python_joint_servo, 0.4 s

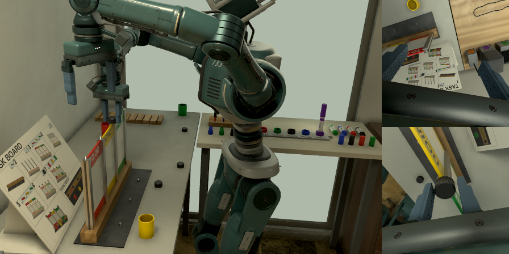R joints 108 16 -104 90 -73 82 10, 457 -23 282, 0 0 -100, 87 -49 0, 36. L joints 142 40 -133 67 -54 101 151, 496 354 489, 0 0 -100, 70 71 0, 110. Torso joints 485. Base. Camera 449 1257 763, -19 -91 -37, -98 19 3
right.servo_j([1.879, 0.285, -1.807, 1.577, -1.277, 1.429, 0.182])
right.gripper.move(0.036)
left.servo_j([2.486, 0.704, -2.318, 1.173, -0.945, 1.768, 2.634])
left.gripper.move(0.110)
torso.move(0.485)
base.move(0.000, 0.000, 0.000)

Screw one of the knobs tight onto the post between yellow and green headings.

right.servo_j([1.817, 0.297, -1.726, 1.575, -1.341, 1.490, -0.751])
